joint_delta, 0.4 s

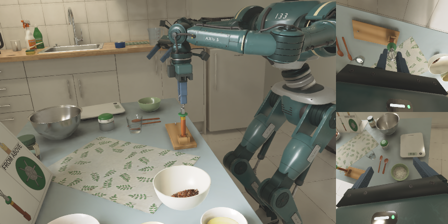R joints 77 77 -72 127 55 -56 -133, 506 -280 249, 77 16 -61, 20 -98 0, 110. L joints 87 22 -80 71 84 -97 -144, 558 118 171, 0 1 -100, 21 98 1, 24. Torso joints 333. Base. Camera 917 936 450, -33 -88 -34, -93 37 -5

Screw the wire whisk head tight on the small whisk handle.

R499500499500498501501500 L500501498501500503290496 T501 B500500500
